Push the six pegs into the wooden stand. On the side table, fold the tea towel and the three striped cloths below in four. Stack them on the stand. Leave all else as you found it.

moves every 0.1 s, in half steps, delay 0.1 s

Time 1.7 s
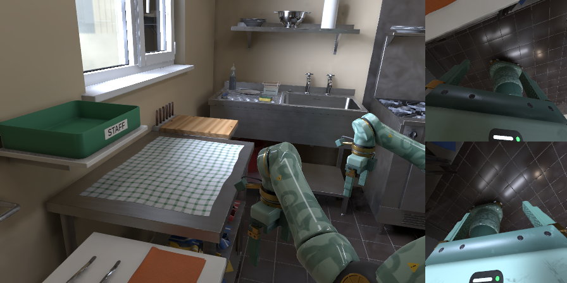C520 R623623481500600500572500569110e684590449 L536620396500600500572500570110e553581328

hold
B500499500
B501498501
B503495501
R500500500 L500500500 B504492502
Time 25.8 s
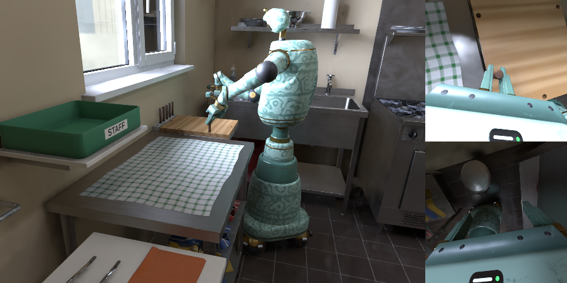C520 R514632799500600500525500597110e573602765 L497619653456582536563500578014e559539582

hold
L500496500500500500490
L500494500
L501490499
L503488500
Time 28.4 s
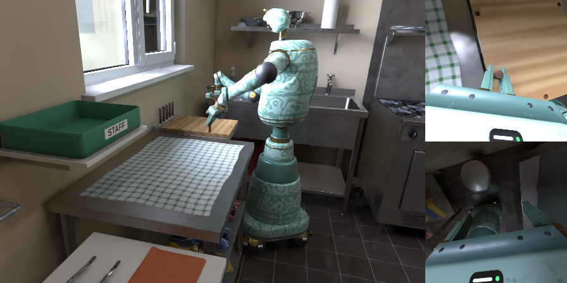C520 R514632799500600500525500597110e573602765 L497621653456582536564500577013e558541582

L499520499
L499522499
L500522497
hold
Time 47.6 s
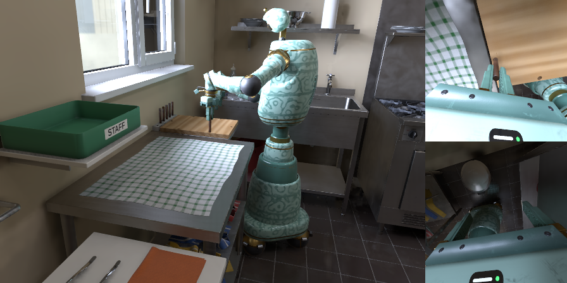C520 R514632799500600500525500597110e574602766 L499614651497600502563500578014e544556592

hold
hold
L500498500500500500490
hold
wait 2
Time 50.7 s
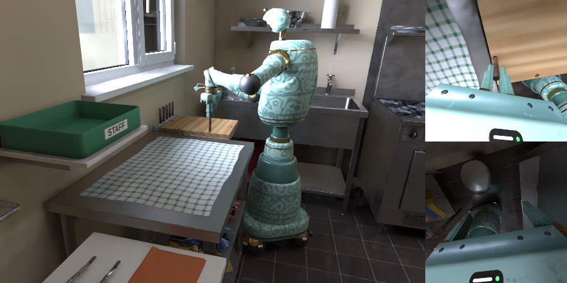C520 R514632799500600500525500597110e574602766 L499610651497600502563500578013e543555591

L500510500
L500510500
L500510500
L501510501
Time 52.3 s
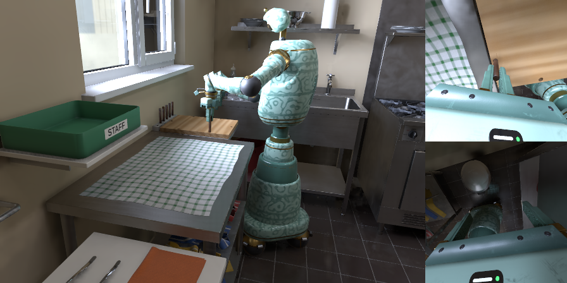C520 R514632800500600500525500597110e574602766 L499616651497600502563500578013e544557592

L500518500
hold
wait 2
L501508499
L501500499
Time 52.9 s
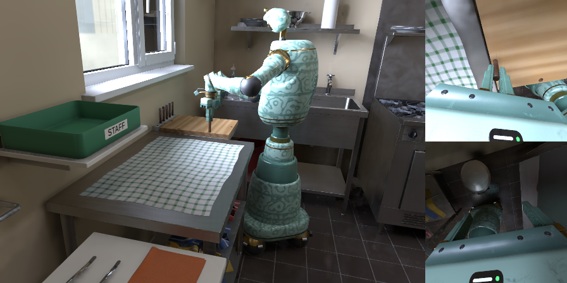C520 R514632800500600500525500597110e574602766 L499616651497600502563500578013e544557592

hold
L503500500
hold
hold
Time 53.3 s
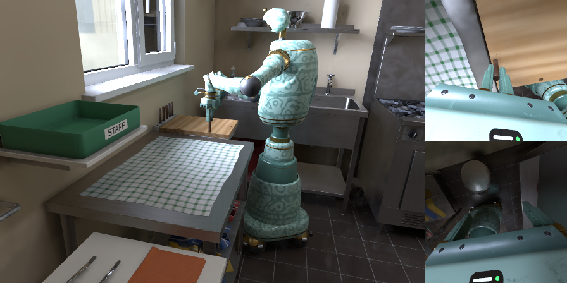C520 R514632799500600500525500597110e574602766 L499616651497600503563500578013e544557592

L501500499500500500509
hold
hold
hold
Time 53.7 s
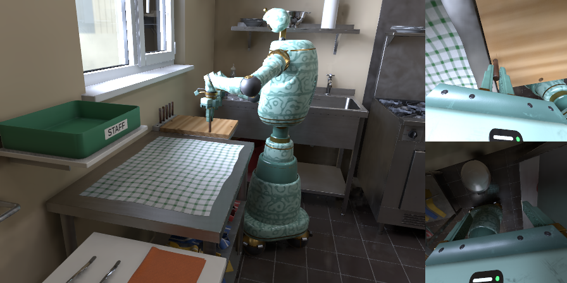C520 R514632799500600500525500597110e574602766 L499616651497600503563500578013e544557592

L500500500500500500509
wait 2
L500498500
L500496500
L501494501
L501494501
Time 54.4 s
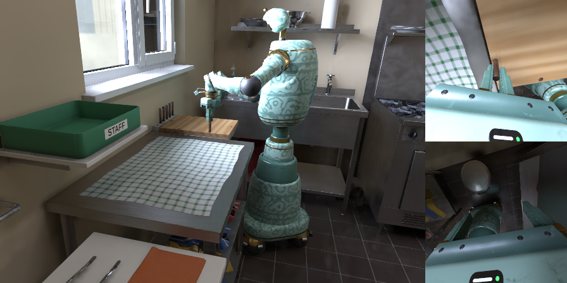C520 R514632799500600500525500597110e574602766 L499616651497600503563500578014e544557592

L501494499
L501494499
L500494500
hold
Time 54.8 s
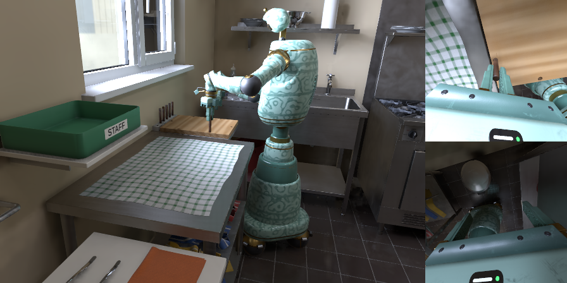C520 R514632799500600500525500597110e574602766 L499615651497600503563500578014e544556592

hold
hold
L501498501500500500490
hold
hold
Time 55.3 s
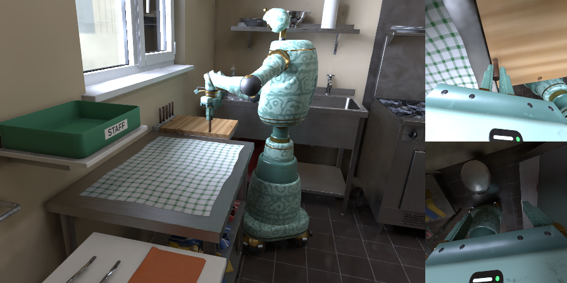C520 R514632799500600500525500597110e574602766 L499614651497600503563500578013e544556592

L501500499
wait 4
L500502500
L500506500
L501508501
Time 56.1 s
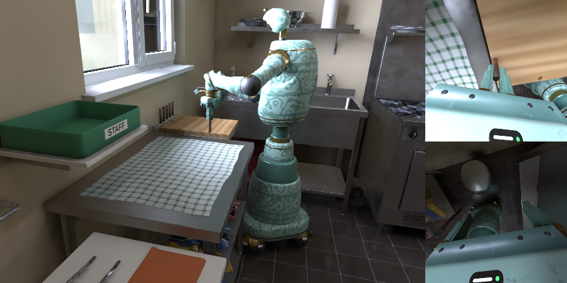C520 R514632799500600500525500597110e574602766 L499614651497600503563500578013e544556592

L501510501
L500512500
L500510500
L500514500
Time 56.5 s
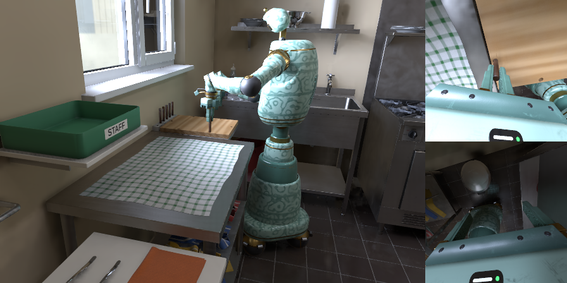C520 R514632799500600500525500597110e574602766 L499616651497600502563500578013e544557592

L500516500
hold
hold
L501508499
L501502499
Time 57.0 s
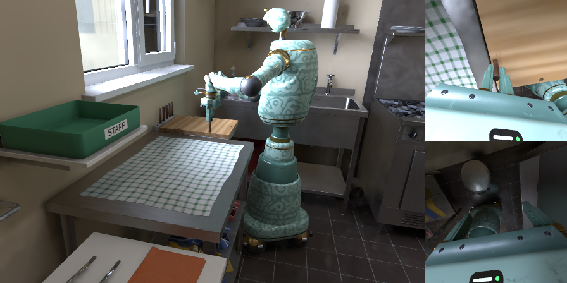C520 R514632800500600500525500597110e574602766 L499616651496600502563500578013e544557592

L501500499
hold
hold
hold
L500500500499500499523
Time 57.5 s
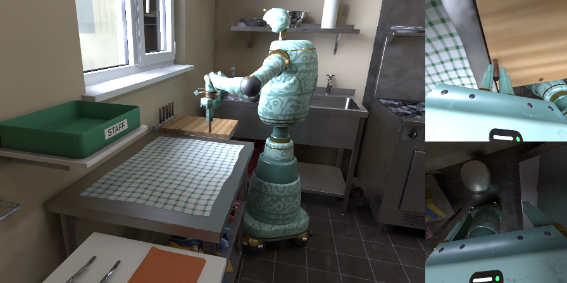C520 R514632800500600500525500597110e574602766 L499616651497600503563500578013e544557592

hold
hold
hold
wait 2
L503476500
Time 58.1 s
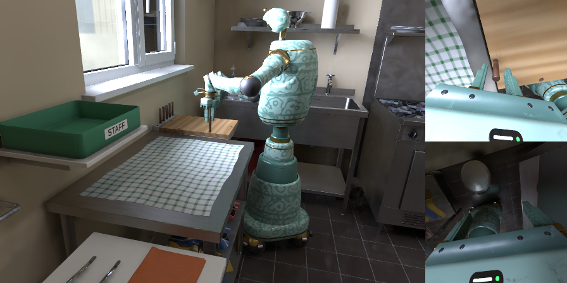C520 R514632799500600500525500597110e574602766 L499616651497600502563500578036e544557592

L501452501501500501500
L495444509504498504500
L486450523507494510500
L467470552509490514500
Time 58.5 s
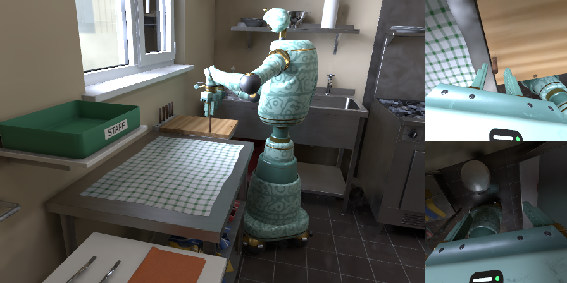C520 R514632799500600500525500597110e574602766 L498607652495600504562500578036e543554591

L454488577510488515500
L445496589510488515500
L444496590510488515500
L444496590510490515500e452544570
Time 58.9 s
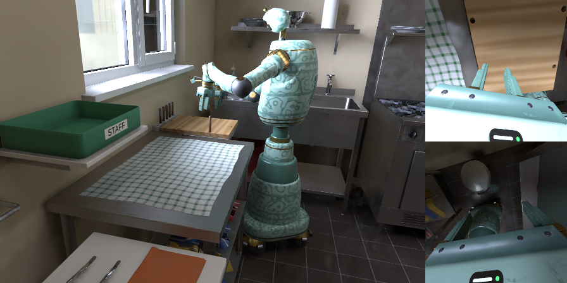C520 R514632800500600500525500597110e574602766 L488604669483598511555500583036e535560600

L445498589510490515500e458542573
L443500589510490515500
L443502586509492517500
L441506588509492517500
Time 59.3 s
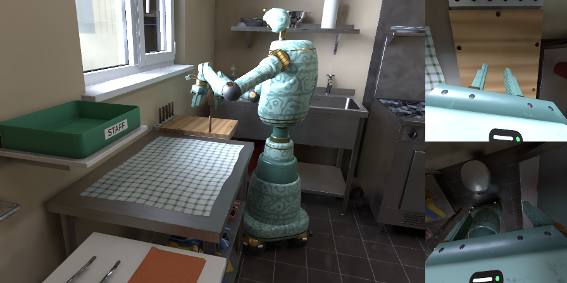C520 R514632799500600500525500597110e574602766 L476604688472595516549500587036e525568616

L441512588509492517500
L441518585507494518500
L442522583506494517500
L442526581507494515500
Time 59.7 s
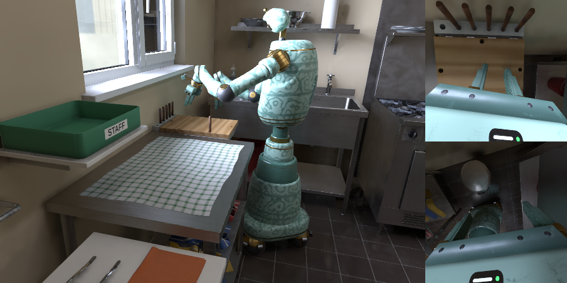C520 R514632799500600500525500597110e574602766 L463607707461590519544500590036e519573633

L442530578509494517500
L448530569507494515500
L456526560506494514500
L464520546505496513500
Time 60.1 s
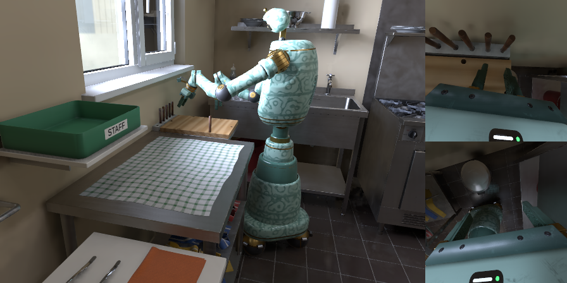C520 R514632800500600500525500597110e574602766 L451614723452585521540500592036e517576650

L474516533503498508500
L488510516503498506500
hold
hold
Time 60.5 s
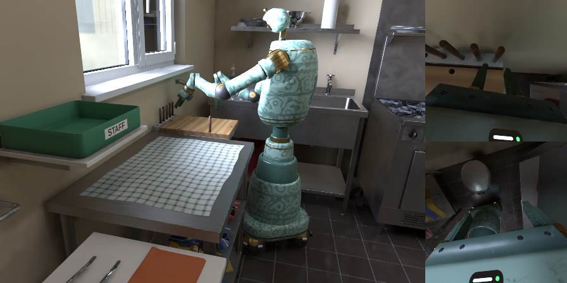C520 R514632800500600500525500597110e574602766 L447616730447582522538500592036e517576658

hold
L490504502
L480508506
L473510510
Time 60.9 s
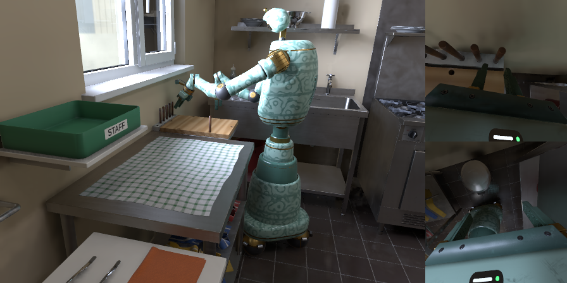C520 R514632799500600500525500597110e574602766 L445617730447582522538499592036e517576659

L468512513
L464508515499500501500
L464506515
L471502511500500500500
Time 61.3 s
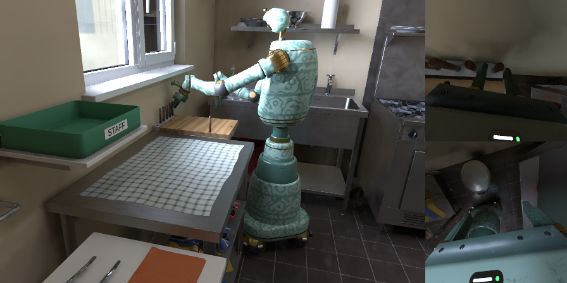C520 R514632799500600500525500597110e574602766 L438620733447582522538500592036e516573666

L482500505
L492498503
hold
hold
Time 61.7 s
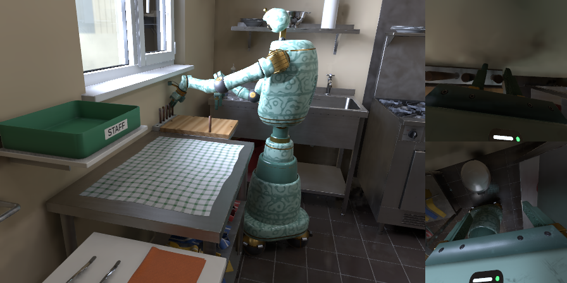C520 R514632799500600500525500597110e574602766 L434620734447582522538500592036e516570672

hold
L501500499500500500464
hold
hold
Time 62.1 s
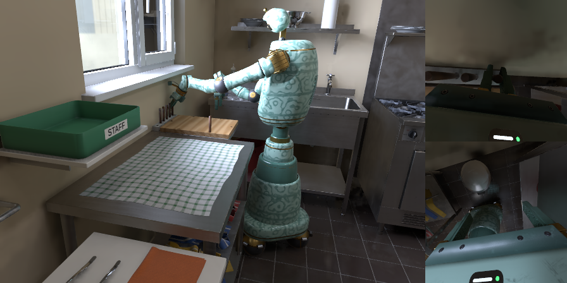C520 R514632799500600500525500597110e574602766 L434620734447582522538500592013e516570672

hold
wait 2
L500482500
L500464500
L500456500
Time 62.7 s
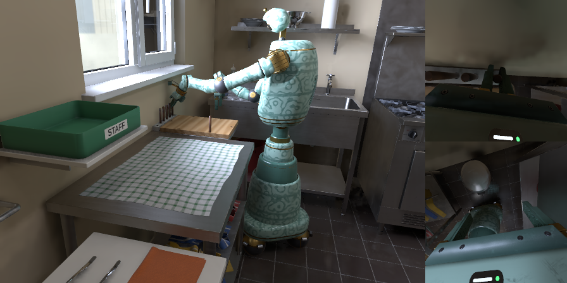C520 R514632800500600500525500597110e574602766 L434619734447582522538500592013e515569672

L503460500
L501476499
hold
L500498500
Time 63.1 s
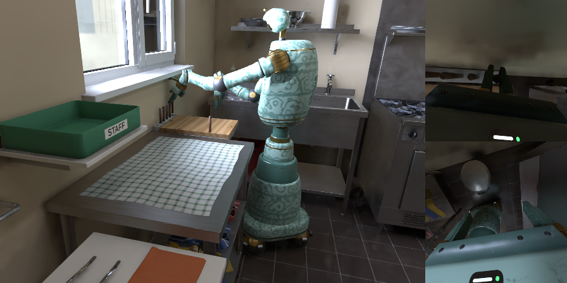C520 R514632799500600500525500597110e574602766 L434611734447582522538500592013e514567670

L501498501
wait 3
L503498500
hold
hold
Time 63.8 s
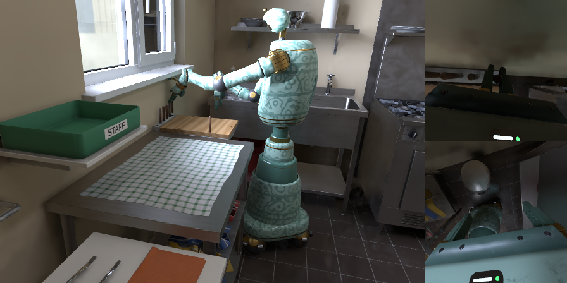C520 R514632800500600500525500597110e574602766 L434611734447582522538500592013e514567671

hold
L523496497500502500500
L546494492500504500500e505524455
L570494484500506500500e509532439
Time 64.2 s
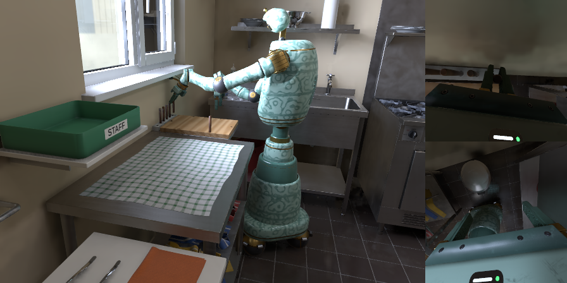C520 R514632800500600500525500597110e574602766 L438611734447582522539500592013e514569669

L586494483499506499500
L594494482499508499500
L596496484499508499500
L596498484499508499500
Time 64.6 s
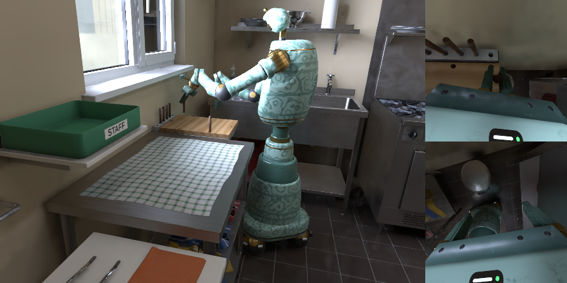C520 R514632800500600500525500597110e574602766 L456609730448582525544500590013e517576655

L597500482499508499500
L597500482499506499500
L596502484499506499500
L596504484499508499500e520516464
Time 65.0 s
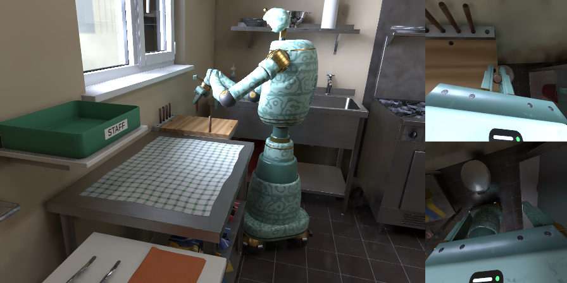C520 R514632799500600500525500597110e574602766 L477609726449582527548500588013e523583645

L594506482499508499500
L594510482500506497500
L593510484500506500500
L585510484500506500500
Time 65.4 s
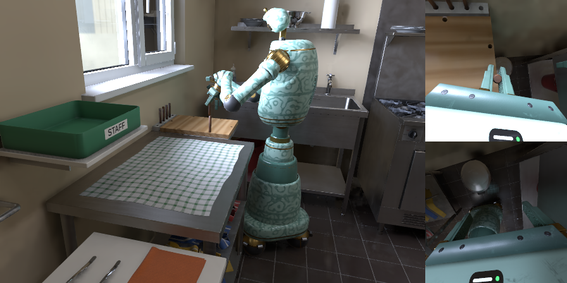C520 R514632799500600500525500597110e574602766 L497610722451582530553500585013e528587638

L573510487499506499500
L559510490499506499500
L542508493
L523504497
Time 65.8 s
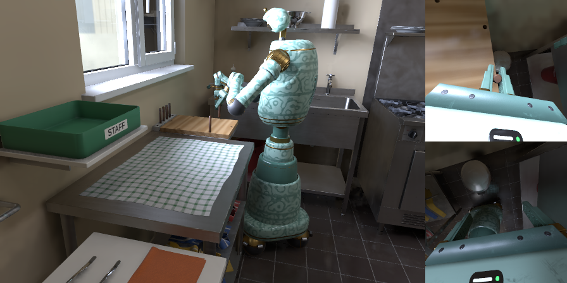C520 R514632799500600500525500597110e574602766 L511612720453582532556500583013e533591634

hold
hold
hold
hold
L500502500
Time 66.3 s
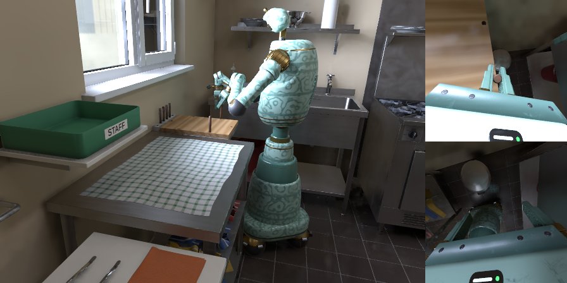C520 R514632799500600500525500597110e574602766 L513612719453582532556500583013e534592634

L500504500
L499508501
L499510501
L499510501
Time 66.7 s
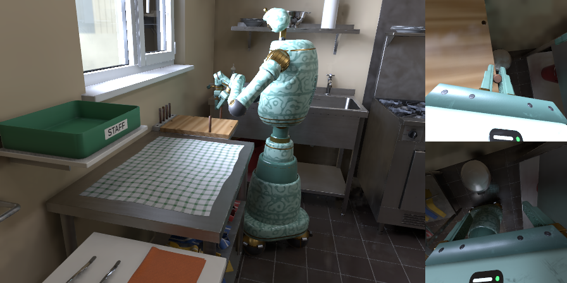C520 R514632799500600500525500597110e574602766 L512614720453582532556500583013e535592634

L500510500
L501510499500502500500
L501510499
L500508500
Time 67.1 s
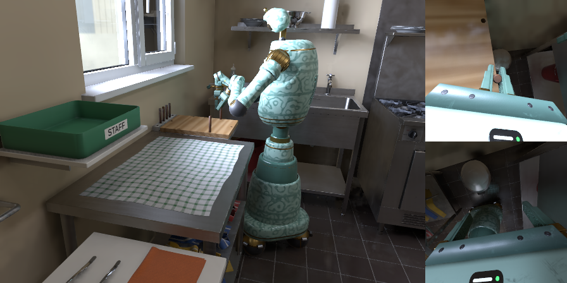C520 R514632799500600500525500597110e574602766 L513616720453582533557500582013e535592633

L499508501
hold
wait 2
L500502500
L500504500
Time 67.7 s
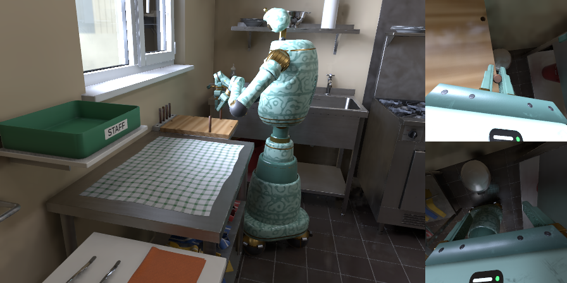C520 R514632799500600500525500597110e574602766 L513617720453582532557500582013e536592633

L500508500
L500512500
L499514499
L499512499
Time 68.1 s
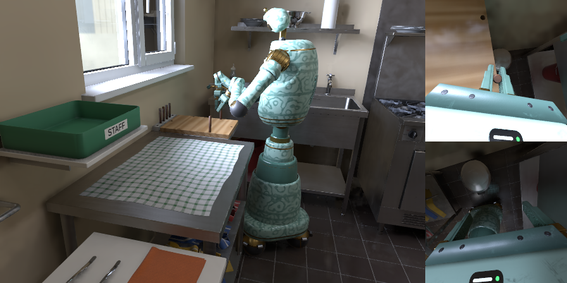C520 R514632799500600500525500597110e574602766 L513619720453582532557500582013e536593632

L499510501
L499514501
L500516500
L500518500
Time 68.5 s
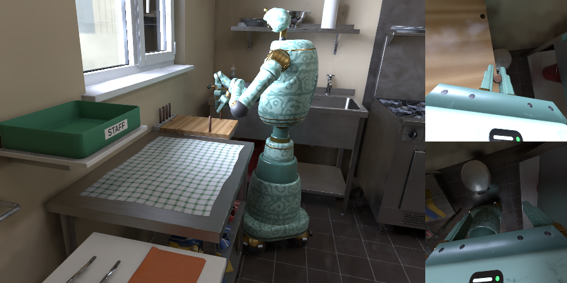C520 R514632799500600500525500597110e574601766 L513620720453582532557500582013e537593632

hold
hold
L500510500
L499502499
hold
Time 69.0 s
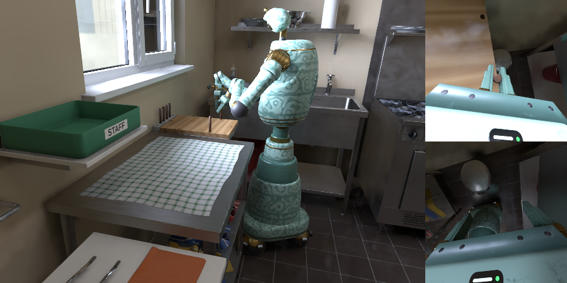C520 R514632799500600500525500597110e574602766 L513620720452582533557500582013e537593632

L500500500
hold
L500500500500500500500
hold
L500500500500500500509
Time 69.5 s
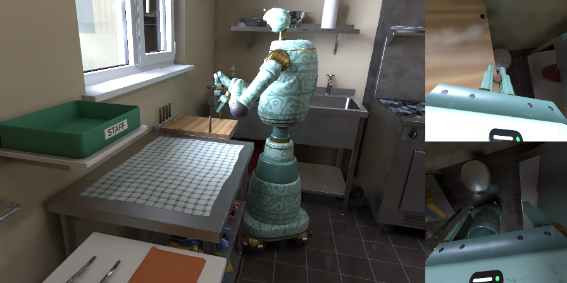C520 R514632800500600500525500597110e574602766 L512620720453582533557500582013e537593632

hold
hold
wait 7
L499502499
hold
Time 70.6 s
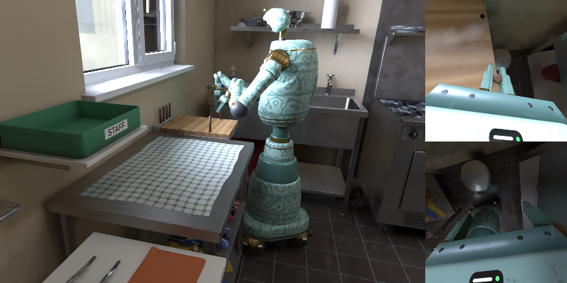C520 R514632799500600500525500597110e574602766 L512620720453582532557500582014e537593632

hold
L500500500
hold
L500498500
L500496500
L500494500
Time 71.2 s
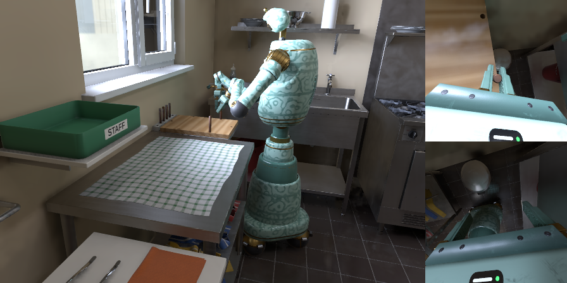C520 R514632800500600500525500597110e574602766 L512620720453582533557500582014e537593632

L500492500
hold
L500496500500500500509
hold
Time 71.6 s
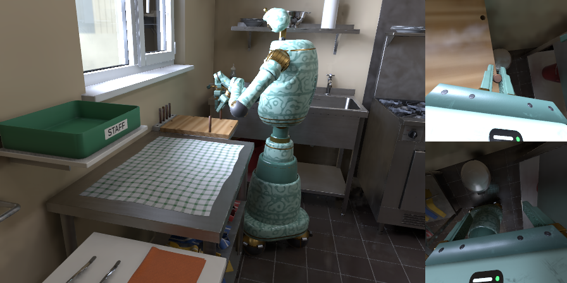C520 R514632799500600500525500597110e574602766 L512619720453582532557500582014e536593632

hold
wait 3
L501500499500500500510
L501500499500500500505
hold
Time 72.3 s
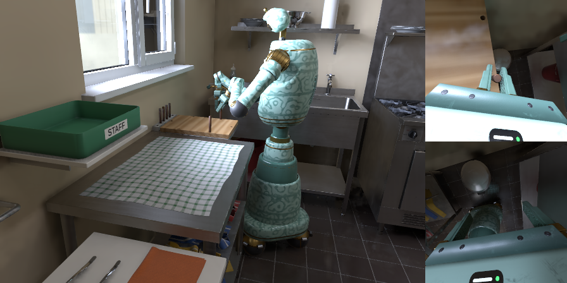C520 R514632799500600500525500597110e574602766 L512619720453582533557500582024e536593632

hold
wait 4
L500504500
L500510500
hold
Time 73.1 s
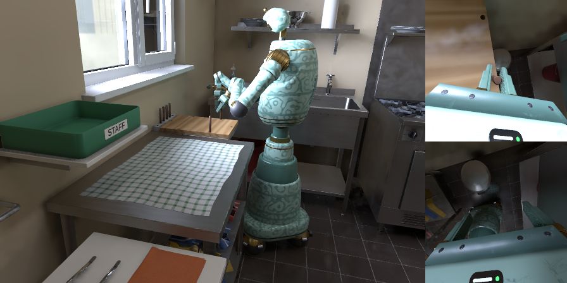C520 R514632799500600500525500597110e574602766 L512619720453582533557500582019e536593632

hold
hold
hold
L500500500500500500481
hold
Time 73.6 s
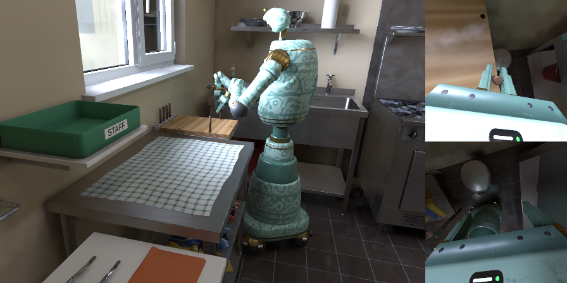C520 R514632799500600500525500597110e574602766 L512620720453582533557500582015e537593632

hold
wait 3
L501490499
L501480499e490494504
L500470500e485490507
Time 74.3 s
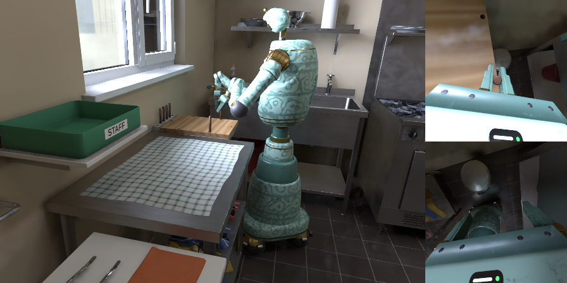C520 R514632800500600500525500597110e574602766 L512619720453582533557500582013e537593632

L500464500
L500460500
L500462500
L500470500
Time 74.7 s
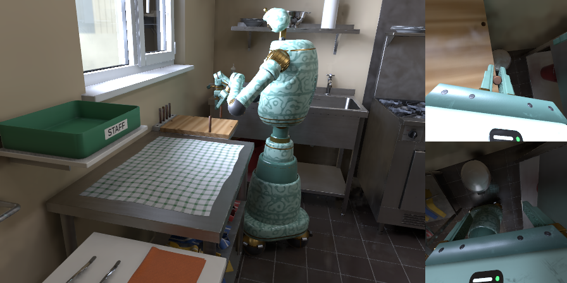C520 R514632799500600500525500597110e574602766 L512611720453582533557500582013e534591634

L501480501
hold
hold
hold
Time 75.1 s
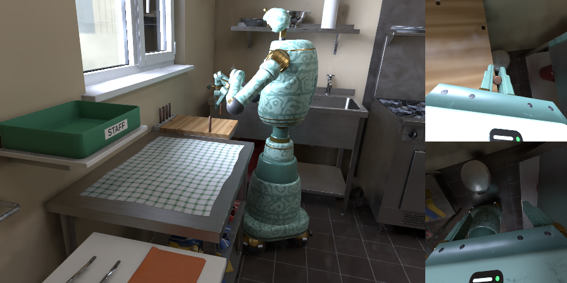C520 R514632799500600500525500597110e574602766 L512607720453582532557500582013e532590636

L501512499
L501524499
L500528500
L500528500
